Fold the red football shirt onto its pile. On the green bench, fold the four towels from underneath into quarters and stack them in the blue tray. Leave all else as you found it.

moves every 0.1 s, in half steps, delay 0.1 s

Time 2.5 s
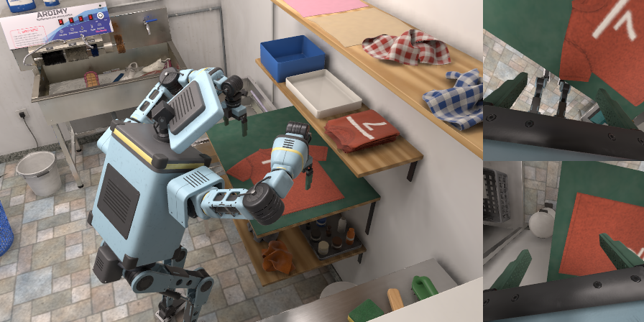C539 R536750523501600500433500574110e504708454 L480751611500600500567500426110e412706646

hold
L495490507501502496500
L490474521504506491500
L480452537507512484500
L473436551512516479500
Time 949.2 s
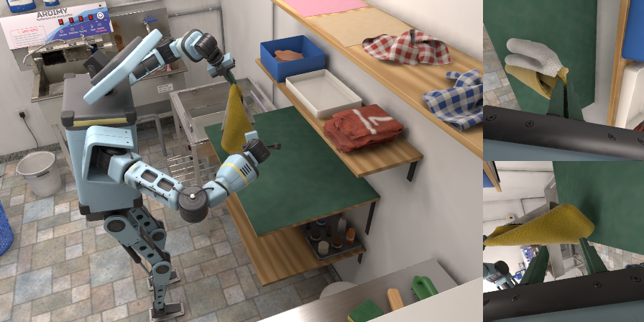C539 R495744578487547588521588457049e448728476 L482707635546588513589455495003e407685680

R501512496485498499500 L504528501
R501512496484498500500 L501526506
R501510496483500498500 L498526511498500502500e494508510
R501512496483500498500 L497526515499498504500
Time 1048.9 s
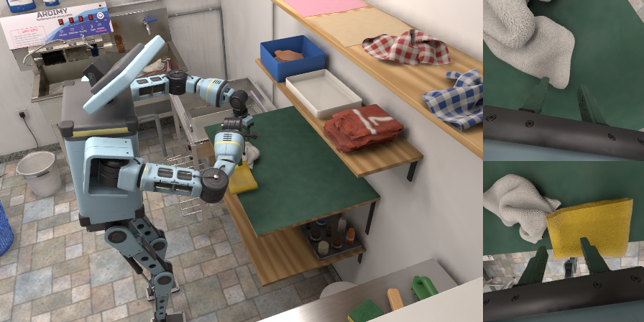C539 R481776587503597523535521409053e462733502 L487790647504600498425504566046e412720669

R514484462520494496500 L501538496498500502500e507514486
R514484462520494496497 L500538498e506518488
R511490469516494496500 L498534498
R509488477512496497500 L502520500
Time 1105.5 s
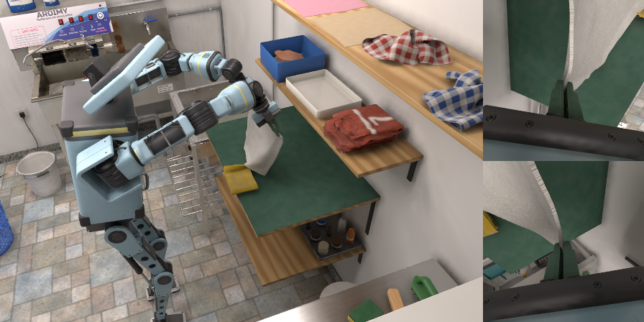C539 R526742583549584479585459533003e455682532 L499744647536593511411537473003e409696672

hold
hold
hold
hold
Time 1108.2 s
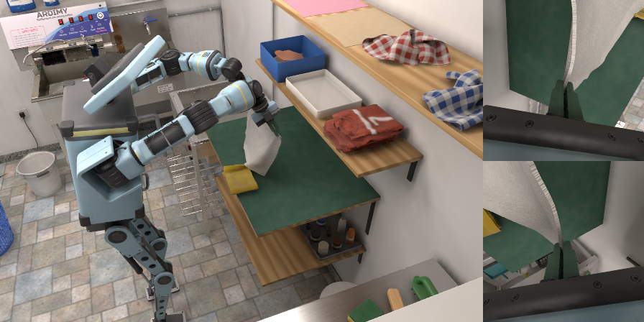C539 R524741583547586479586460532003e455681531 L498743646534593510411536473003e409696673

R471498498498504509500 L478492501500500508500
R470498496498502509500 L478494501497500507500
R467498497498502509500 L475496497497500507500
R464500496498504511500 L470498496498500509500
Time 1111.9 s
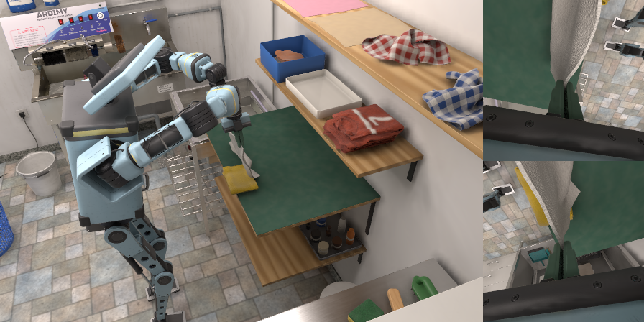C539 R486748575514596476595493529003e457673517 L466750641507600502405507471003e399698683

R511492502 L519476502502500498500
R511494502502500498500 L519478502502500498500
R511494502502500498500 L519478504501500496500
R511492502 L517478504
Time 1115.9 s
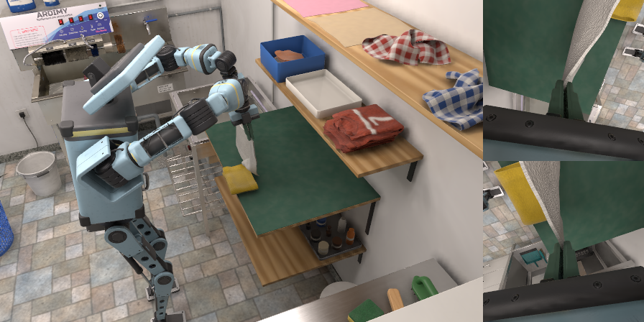C539 R496741576520595477595487529003e456672519 L483737643519598506406519471003e405692675

R487500497 L470506494499500506500
R487506495499500504500 L472514496497500507500
R485512495497500505500 L474520496498502509500
R485514495497500505500 L476524495498502509500
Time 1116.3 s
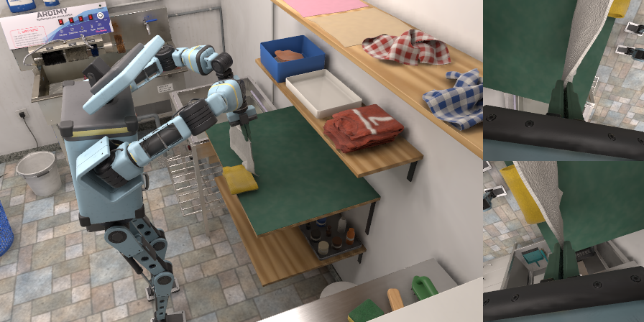C539 R493742576518596477595489529003e456672518 L477739642514599504406515471003e403693678

R482514494499500504500 L478524495497500507500
R480514492501500506500 L476522495497500507500e492502510
R476514493 L474518492499500506500
R476514493501500504500e498494492 L472516492499500504500
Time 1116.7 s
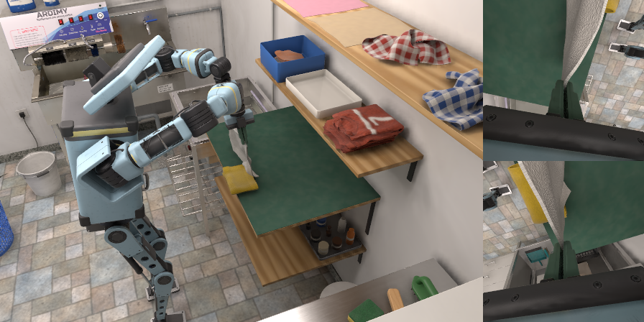C539 R489745574515596477595492529003e456673517 L472744641509600503405509471003e402695680

R476514493 L472516492499500504500
R478516493501500504500 L474520492497500505500
R480522492 L475524491499500506500
R480518494501500504500 L476522493499500504500
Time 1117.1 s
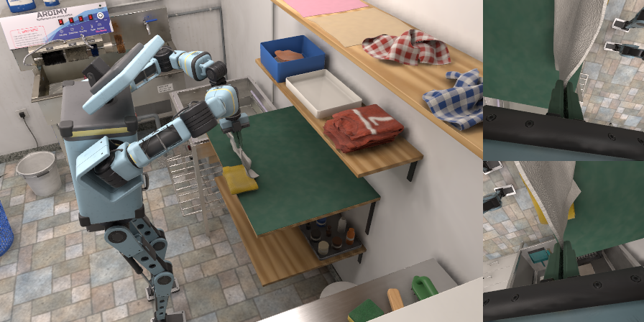C539 R484748573513596477596494529003e456672515 L466748639506600501405506471003e400696682

R480518494501500504500 L476522493499500504500
R478518493501500506500 L474522494
R480518492 L476522493499500504500
R482518494501500504500 L478522493
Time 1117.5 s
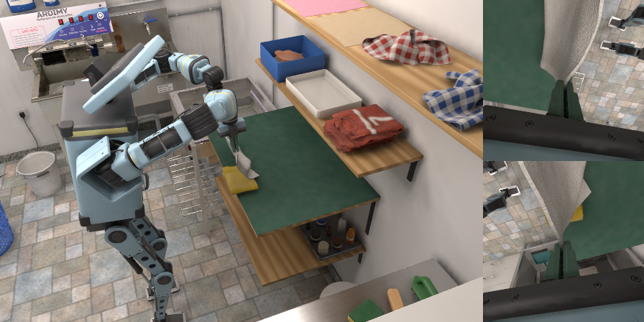C539 R479752571511597478596496529003e457673513 L461753637504600501404504471003e398698684

R482520494501500504500 L480522492499500504500
R483520496501500506500 L480520494
R483520496 L480520494498500502500
R482518494501500504500 L480520494499500504500
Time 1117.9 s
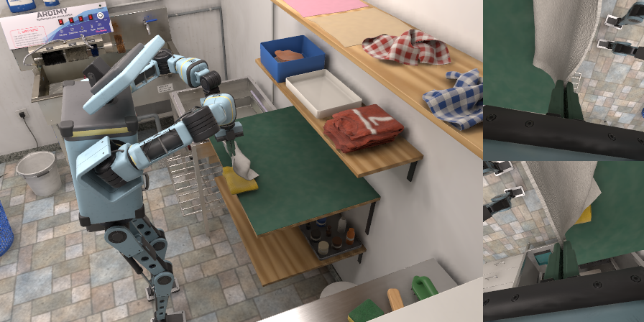C539 R475756570508597479596499529003e458674511 L456758636502600501404502471003e397700685

R482516494503500503500 L480520494499500504500
R489512496 L489512496498500502500
R496504499500500502500 L496504499
hold
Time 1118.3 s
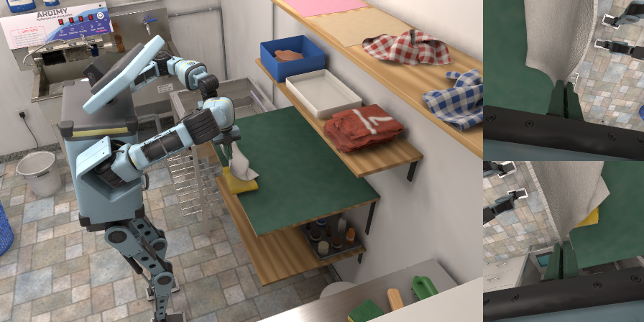C539 R472759569506598480596500529003e459676510 L453761635500600500404500471003e396702686

R500500502
hold
hold
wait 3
R493500495 L495500495
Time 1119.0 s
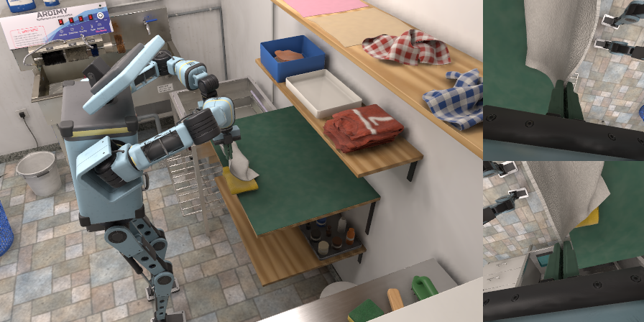C539 R473759569506598480596500529003e459676510 L453761635500600500404500471003e396702686

R488502490 L490502492
R485502489 L488502490
R485502489 L488502490
R485500489 L488502492
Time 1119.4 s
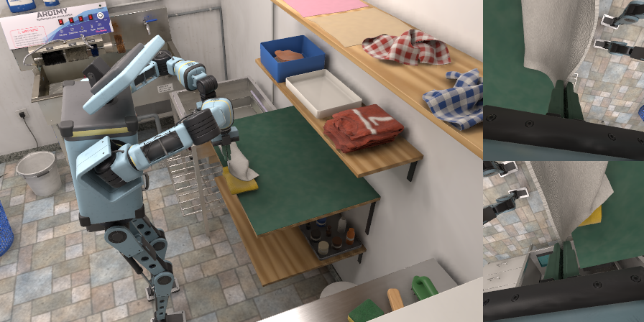C539 R470760568506598480596500529003e459675509 L451761634500600500404500471003e395703687

R485500489 L490502492
R486502491 L490502492
R484504491 L490502492
R486504491 L488502492
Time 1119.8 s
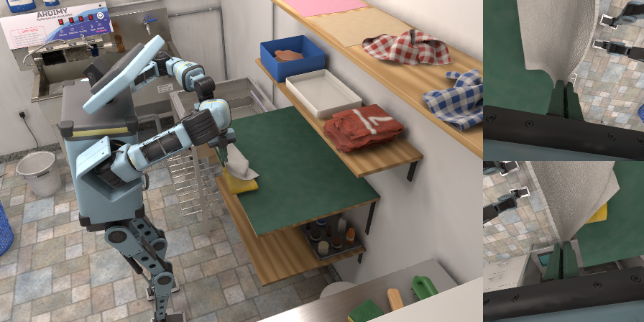C539 R467760566506598480596500529003e459674507 L449762632500600500404500471003e395703687

R486502491 L488504492
R486502491 L488504492
R486504493e498492498 L490502494e500494500
R493502495 L495502495
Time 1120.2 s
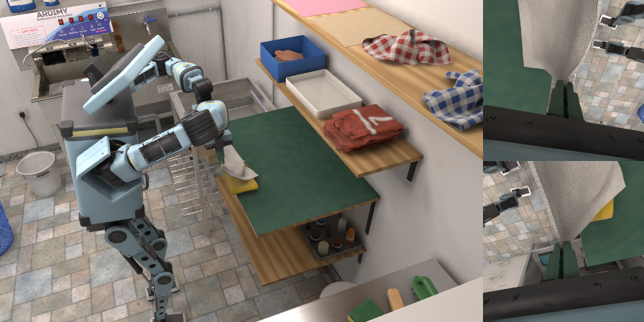C539 R464760564506598480596500529003e458674505 L447762630500600500404500471003e395703687

R498500498 L498500498
hold
R500500500
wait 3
R500504502502500502500 L498506500
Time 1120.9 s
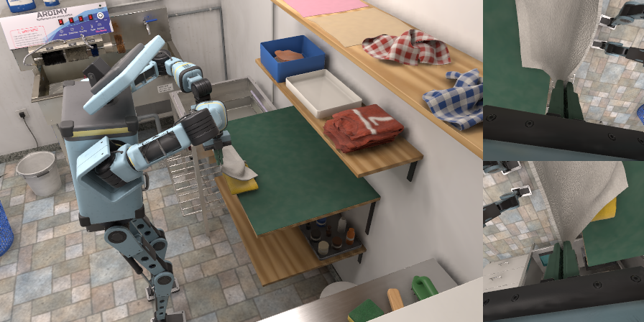C539 R463761563506598480596500529003e458673505 L446762630500600500404500471003e395702687

R501510504 L498512502
R503516505505500503500 L497518503
R504520507509500502500 L495522505
R504522507507500503500 L497524505
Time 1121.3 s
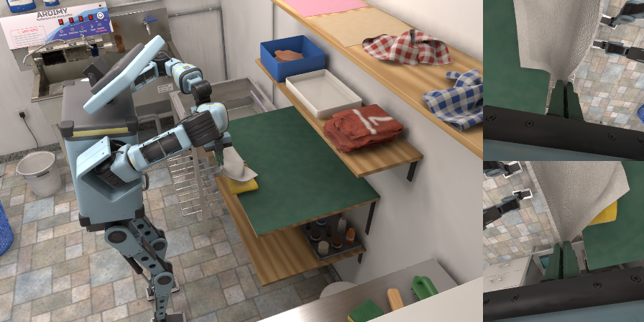C539 R463763564505598483596500529003e459674505 L445765630500600500404500471003e395704687

R504520507505500503500 L499524506498500502500
R508518508501500506500 L504522507499500504500
R510520508499500506500 L506522507499500504500
R510520510499500504500 L508524506499500506500
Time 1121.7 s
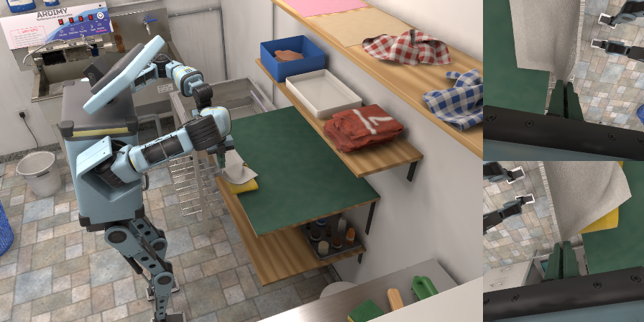C539 R465768566502599486596503529003e460678505 L446770632498600499404498471003e394706688

R510518508499500504500 L508522508497500507500
R512516508499500506500 L510520508497500507500
R512516508499500506500 L512520508499500506500
R514518507497500507500 L512520508499500506500
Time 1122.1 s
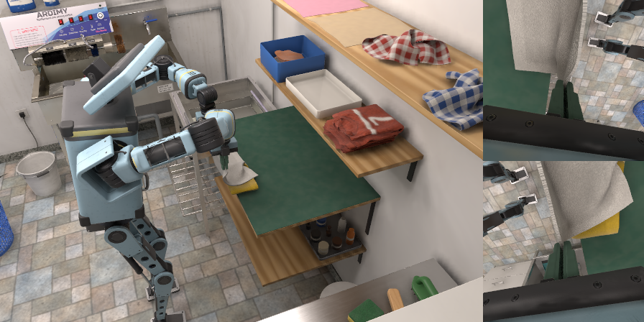C539 R467772568498599485595507529003e462682507 L448775633494600498405493471003e395709687

R514516507497500507500 L512518508497500505500
R514516507497500507500 L514520507497500507500
R514516507499500504500 L513520505497500507500
R516516507499500504500 L513518505497500507500
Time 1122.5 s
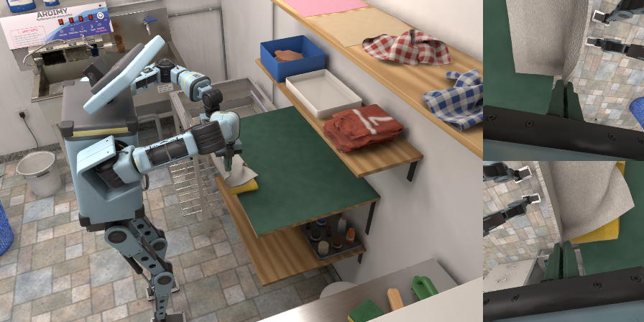C539 R470775569493598484595512529003e463687510 L450780635489599497405489471003e397711685

R516514507497500507500 L515518505499500506500
R514514507497500507500 L516518507499500506500e515504486
R516516507497500507500 L516518507497500507500e513504487
R517514504497500507500 L515516505497500507500
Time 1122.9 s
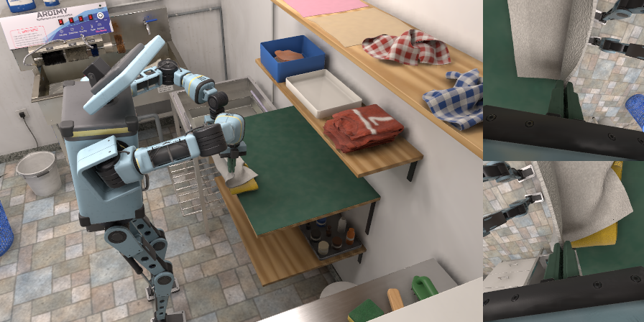C539 R473778571489598482595516528003e463691512 L454783636485599495406484471003e400713683

R515514505499500506500 L515518505497500507500
R515514505499500506500 L515518505497500507500
R516514507497498507500 L515516505497500507500
R518514506497500507500 L517516504497500507500
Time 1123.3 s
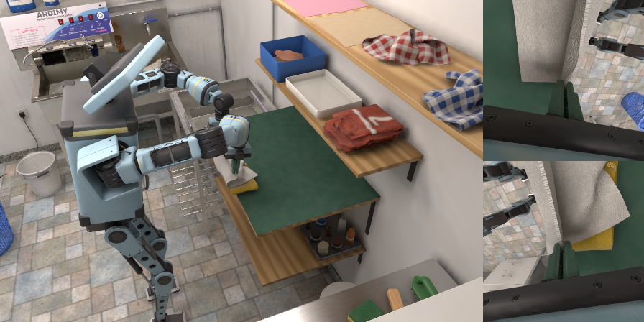C539 R477781572484597481594521528003e464696515 L457787637480598493407479471003e403716680

R517514504497500507500 L518518506500500508500
R517514504497500507500 L518516506500500508500
R515514505497500507500 L515516505497500507500
R512510506499500504500 L513514503497500505500
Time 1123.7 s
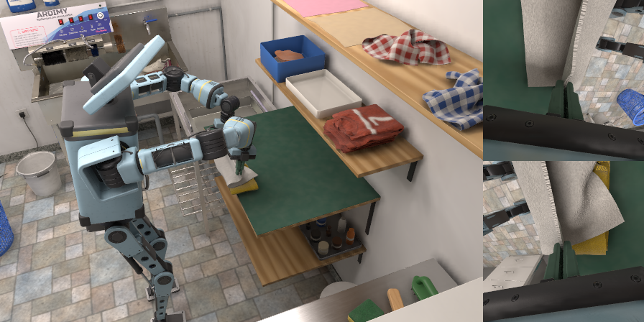C539 R481785573479595479592527528003e463701519 L461791638474596492408473472003e407718675

R509508502499500504500 L509510504499500504500
R504504501
hold
hold
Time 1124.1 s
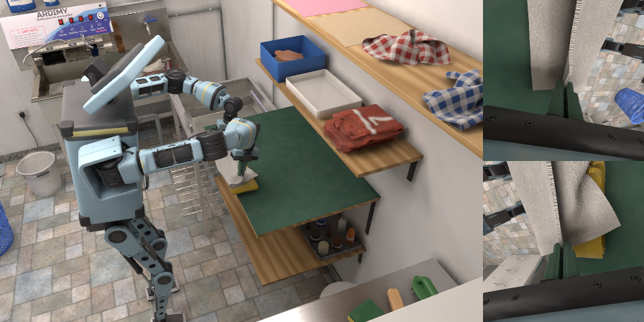C539 R482786573476595478591529528003e463704522 L463792639472596491408471472003e409720672

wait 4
L500500500
hold
hold
R493490495501500496500 L493490495502500498500
R483480489502500491500 L485480489502500491500
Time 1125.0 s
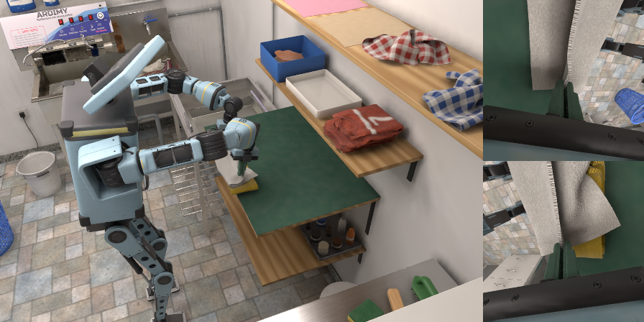C539 R482786573477595479592529528003e463704522 L462792639473596492408471472003e409720672

R477474487504500489500 L481474488504500489500
R474476485504500489500e501456469 L479476488504500489500
R477476487504500491500 L481476488504500489500
R478476486504500491500 L481476488504500489500
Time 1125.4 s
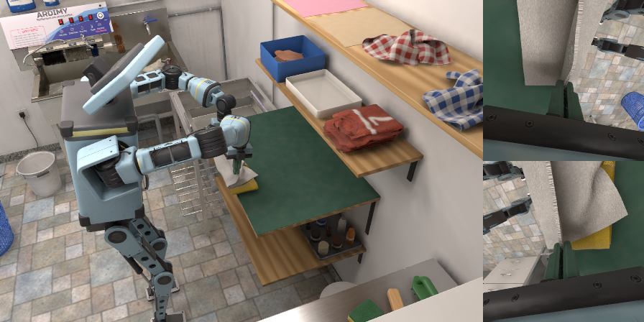C539 R477781571485597481594520529003e464696515 L458787636481598494406480471003e405717677

R478474484502500489500 L482474486502500489500e486476518
R476470483502500491500 L482474484502500491500
R476468483502500491500 L482474484502500491500
R476470483502500491500 L484474483502500491500
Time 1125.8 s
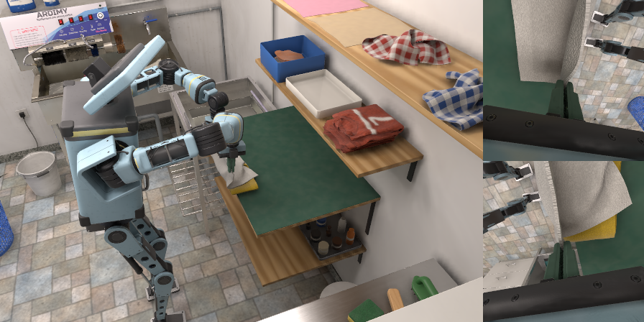C539 R472775567492598483595513529003e463688509 L454782633488599496405488471003e402712681

R476470483502500491500 L484472483502500491500
R476470483502500491500 L482474486502500491500
R478472484503500493500 L487478487503500493500
R481478488501500494500 L492484490503500495500
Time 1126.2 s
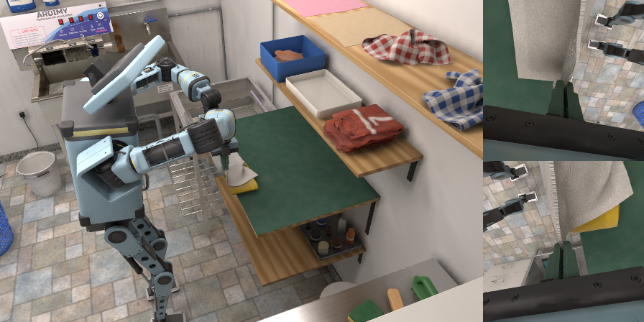C539 R467768564499599485595506529003e461681504 L451776630495600498405494471003e399709684

R481480490499500494500 L494486491503500495500
R481480490497500495500 L494486491501500494500
R481478488497500497500e488472494 L492484492501500494500
R481480488499500496500 L494484491501500496500
